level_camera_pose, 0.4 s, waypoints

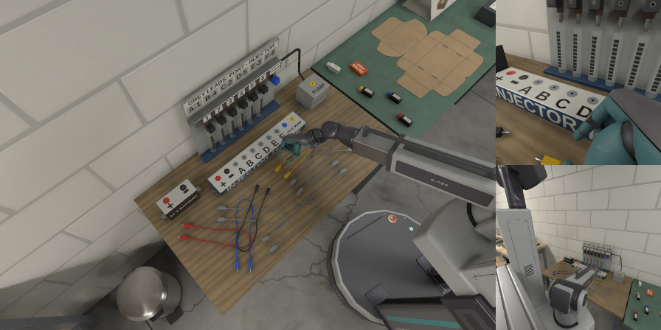R 130 1105 559, -37 81 -45, -78 0 63, 12, tips 15 26 122, 15 69 123, 6 37 87, -9 32 78, -19 32 71. Base. Camera 1949, -2 90 43, 100 2 0
R533776390463581455422500563012t500500500i500500500m500500500r500500500l500500500 B500500500

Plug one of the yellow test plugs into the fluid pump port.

R530787383464582456422499563010t501501500i500499500m499500500r500500499
